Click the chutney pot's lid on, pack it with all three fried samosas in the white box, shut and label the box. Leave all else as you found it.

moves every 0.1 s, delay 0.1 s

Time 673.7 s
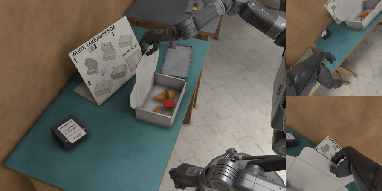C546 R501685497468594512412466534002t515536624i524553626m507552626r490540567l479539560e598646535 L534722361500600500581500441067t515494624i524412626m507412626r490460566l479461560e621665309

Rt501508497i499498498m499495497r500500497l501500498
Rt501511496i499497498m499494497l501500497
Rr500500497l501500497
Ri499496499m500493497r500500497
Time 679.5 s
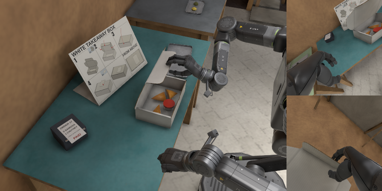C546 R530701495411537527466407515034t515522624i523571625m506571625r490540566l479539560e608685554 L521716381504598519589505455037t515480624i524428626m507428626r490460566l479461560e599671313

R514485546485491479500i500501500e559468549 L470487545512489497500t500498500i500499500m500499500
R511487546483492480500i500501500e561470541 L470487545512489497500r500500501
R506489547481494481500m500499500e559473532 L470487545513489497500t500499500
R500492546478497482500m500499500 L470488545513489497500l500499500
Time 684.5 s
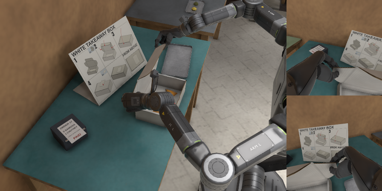C546 R518711539449571451430500572004t515534624i524552626m507555626r490540566l479539560e634672571 L485711454495570571600500507002t515465625i524450625m507445626r490460566l478461560e553688354

Rt500502499m500499499 Lt500495498i499502499m499505498r500500498l501500498
Rt500506498i499497499m499497498r500500498l500500499 Lt501491497i498505498m499508497r500500497
R501499499t501510497i499496499m499496497r500500497l501500497 Lt501490497r500500497l501500497
Rt501511496m499495497 Lt501489497r500500497
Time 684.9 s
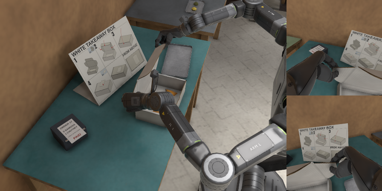C546 R518711539449571451430500572001t515536624i523549625m506555625r490540564l479539559e634672571 L485711454495570571600500507000t515464624i523451625m506447625r490460564l479461558e553688354

Ri499496499m500494497r500500497l501500497 Li499504499m500507497r500500497l500500497
Rt501510497i499495498r500500497 Lr500500497
Rr500500497l500500498 Lm499507497r500500497l500500498
Rr500500497l500500498 Lr500500497l500499498
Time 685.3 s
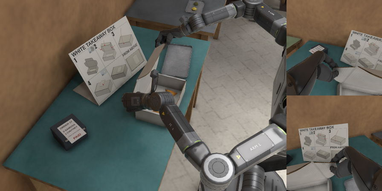C546 R518711539449571451430500572000t515537624i524549625m507554625r491540561l479539555e634672571 L485711454495570571600500507000t515464624i523451625m507447626r490460560l479460555e553688354

hold
Rr500501497l500501498 Lr500499498l500499498
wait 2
R509499495500502500500r499501499l500501498 L510500498500497501500r499499499l500499499
R517499490500505500500 L519500497500495501500
R520499486500510501500 L524500498499490500500
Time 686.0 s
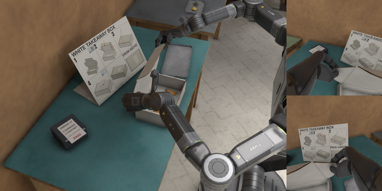C546 R519711538449571452432501573000t515537624i524549625m507554625r490541557l479541552e636672572 L487711453493571571600501509000t515464624i523451625m506447626r490459557l478459552e554689352

R516498484500514501500t502509497r500501499l500501499 L523500502500486499500r500499499l500500499e499503503
R512498482500518500500e487501495 L522500506500481499500e494504512
R510499479500521500500e478500491 L522500510500478500500
R508499475500523500500e468500486 L522499513500477500500t504492497i499505498m500508496r500499500
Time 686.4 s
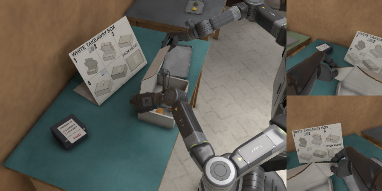C546 R525711534440571464449500586000t513539623i524549625m507555625r490542556l478542551e633673571 L494711452479571567595500530000t513462624i523450625m506446626r490458556l478458551e552690355

R505499473500523500500t506506499i497493498m499493497r500501500 L521500516501477500500
R503499474500523500500i497491497 L519500517501477500500i498509496
R501499474500523500500 L517500518500477500500m499504498
R498500475500524500500t503508497i498491496m500498499 L515500519500477500500t501491497i497508497m499502499
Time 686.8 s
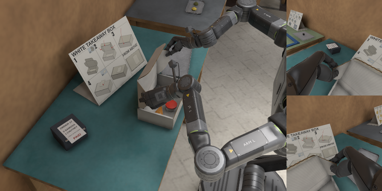C546 R527711526431571484478500597000t515537624i524552626m506551624r490543556l478542551e619674563 L501711457459570558581500558000t516463624i525449626m506450624r490457556l478458551e547694370

R497501476500523501500i497491496m500500501e456503464 L514501519500477501500e492504553
R504505478502518506500e468506471 L518505513502482505500e497507539
R512510481504512511500e480512480 L522511506504488511500e502512521
R519516484506506515500t501508498m500498499e492526490 L524516499506494515500t499491497m501500500
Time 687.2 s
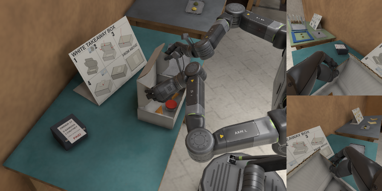C546 R528712519426567505506498600000t517537624i524553626m506551624r490543556l478542551e606677553 L505712462441567545562502578000t517463624i524447626m506450624r490457556l478458551e546697385

R521520487507502518500e502544496 L524520495507498517500e510527495
R521523489507500519500e510557497 L522523494507500518500e515537490
R520526491507499519500e516562495 L521526494507501519500e521543489
R517528492507499519500e520561493 L518528495507501519500e523542489
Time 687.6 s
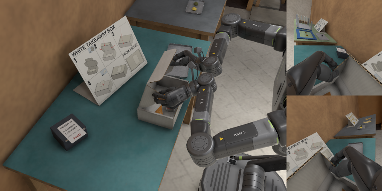C546 R535717515412546514511491599000t517536624i524553626m506550624r490543556l478542551e609696551 L514718459425546548557508581000t517463624i524447626m507450624r490457556l478458551e551709382

R515529493507499519500e523559490 L516529496507501519500e523538490
R513527494507500518500t499509497i497489496e526556488 L514527497507501518500e523534492
R511525495507500516500e529552486 L513525497506501517500e523530494
R508521496505499513500e526542487 L510520499504501513500t498491497i497511496m500499501e519524496
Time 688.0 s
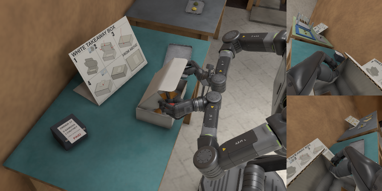C546 R541727514404522517514485598000t517536624i524553626m506550624r490543556l478542551e619717547 L519727457417522551555514582000t517463624i524447626m507450624r490457556l478458551e560723378

R505515496504499509500e521530489 L507515500503501509500e514517498
R502509497e512517493 Lm499504498e508509499
R501504498 L502503501500501502500
hold
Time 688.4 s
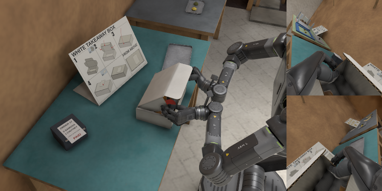C546 R543731513402511518516483597000t517536624i524553626m506550624r490543556l478542551e624725545 L521731456415511552553517583000t516464624i524447626m506450625r490457556l478458551e564727377

Lm500501499
L501500502
Rt499504499i499494498m500500499
Rt501500500i500499500m500499500e502504498 L500501501499502499500e503502497
Rt500499500i500501500m500501500 Le504503496
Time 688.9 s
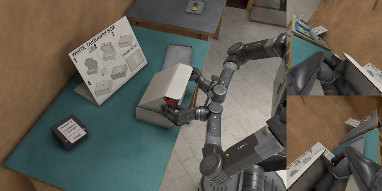C546 R543731513402510518516483597001t517536625i524554627m506550623r490543556l478542551e625726544 L521732456415510553553517583000t516464624i524447626m506451624r490457556l478458551e564728377

Rt500498500i500502500m500502501e506507496
R504500496t500498500i500502500m500503500e509510496
R513502492500499500500t500497500i500505501m500503500e514515494
R522502494t499492499i501513498m500511500r500500503l500499503e521516497
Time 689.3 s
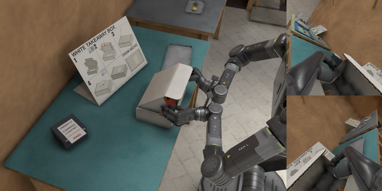C546 R545732512402511517515483597006t517533625i524556627m506553624r490543556l478542551e628729543 L521732456416511553554517582000t516464624i524448626m506451624r490457556l478458551e565728376

R528502501501499500500t499493500i499515497m500512501r500499504e529514503
R527500517501498499500t499497500i499513495m500510501l501498506e539508513 L501500501
R524497534501497497500t499500500i499506498r500498505l500499503e550501523 Lt498491497i498511495m500501500
R517491540501494494500t499497500i500502501m500506500r500499505l501498503e553493528
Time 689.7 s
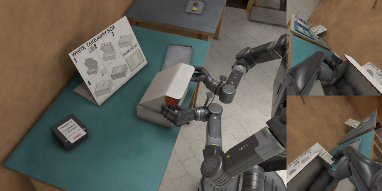C546 R554732515402512515513482597025t516527624i523570624m507564625r490542560l478540555e638733545 L521732456416511553554517582000t516464624i523449626m506451624r490457556l478458551e565728376

R510484529502489489500t499491500i500504502m500510500r500499505l501499503e543484528
R502477515503484485500t500486500i500510501m500515500r500500502
R497472504503481481500t500483500i500514500m500517500r500500502
R494470499504479478500t500482500i500517500m500517500l500500501
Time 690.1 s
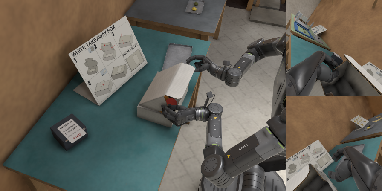C546 R557725524405531497490478597051t515514624i523580625m507580625r490540565l479539559e655724559 L521732456416511553555518582000t516464624i525449625m506451624r490457556l478458551e565728376

R493469495504478477500t500485500i500514500m500514500
R492469493504478477500
R491470492504478477500e489453522
R490472490505478477500
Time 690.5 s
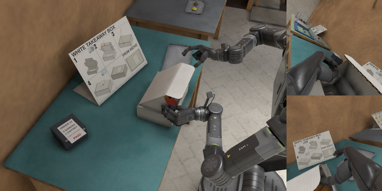C546 R554716522420556476460481590079t515500624i523594625m507594625r490540566l479539559e654711567 L521732456416511553555517582000t516464624i525449625m506451624r490457556l478458551e565728376

R488473488505478477500
R486475484507478476500
R484478479508479476500
R481483472511481477500t503499500
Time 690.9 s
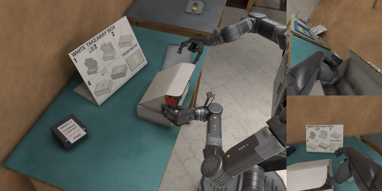C546 R550706516455581462429493570079t511500624i523594625m507594625r490540566l479539559e641693571 L521732456416511553554518582000t516464624i526449626m506451624r490457556l478458551e565728376

R477489464514482477500t505498500 Lt498490497m500499500
R474495457517483478500t507499500e429470468 Lt499490497i495510496m500502499
R471501451519484479500t511501501e428467457
R470504450520486482500t515503502e434470450
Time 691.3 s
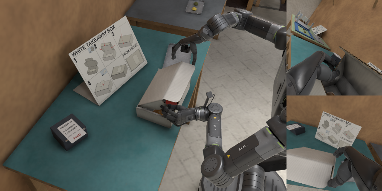C546 R542703502490596475413504549083t507496623i523594625m507594625r490540566l479539559e615682560 L521732456416511553554517582001t520464624i524444627m506452623r490457556l478458551e565728376

R472506453519488484500e443476447 Lt495491497
R478505462517490487500t500501500 Lt496490497i499509497m499503499
R484503470513492490500t496500500
R489501479509494493500
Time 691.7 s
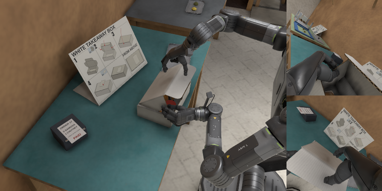C546 R533705487512599497408512538080t517499624i523594625m507594625r490540566l479539559e596674541 L521732456416511554555517582000t517465625i524450626m506452624r490457556l478458551e565728376

R494501488505497496500
R497500495503499498500
hold
hold
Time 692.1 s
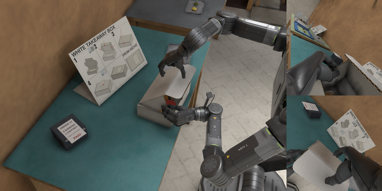C546 R531706483516599503408514535080t516499625i523594625m507594625r490540566l479539559e593672535 L521732456416511554555517582000t517465625i524451625m505453624r490457556l478458551e565728376

Lt495489496
R501499500
R501500500t499502500i500497500m500497500
R504505501500501501500t499504500i500495500m500495500
R507511503500503501500t500504500i500495500m500495500
R509514504500504500500t500504500
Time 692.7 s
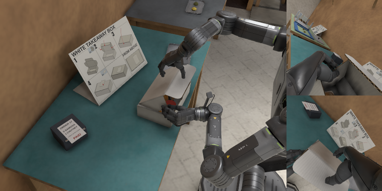C546 R531707484516599503408513536074t515501625i523590625m507590625r490540566l479539559e593673536 L521732456416511554555517582000t517465625i524451625m505453624r490457556l478458551e565728376

R509515504500504500500t500502500i500498500
R508513503500503501500t500509500i500495500m500495500r500500498l500501499
R507511503500503501500t500501500i500499500m500499500r499500500l500501500
R505506502i500501500l500500501
